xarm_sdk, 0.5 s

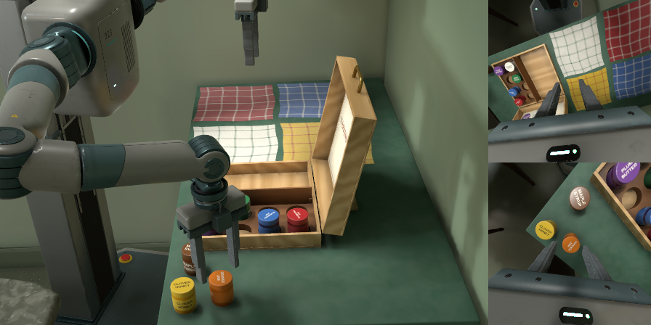R 498 -477 889, 0 1 -100, 67 75 1, 66. L 448 89 1108, 0 -1 -100, -5 100 -1, 47. Base. Camera 829 -1424 1751, -23 82 -52, 97 23 -5
right.set_servo_cartesian([498.1, -477.0, 889.2, 179.7, -0.2, 138.2])
right.set_gripper_position(437)
left.set_servo_cartesian([448.3, 88.8, 1108.3, -179.7, 0.1, -177.4])
left.set_gripper_position(311)
base.move(0.0, 0.0, 0.0)

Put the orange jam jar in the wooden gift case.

right.set_servo_cartesian([499.6, -474.9, 865.0, 179.7, -0.1, 138.2])
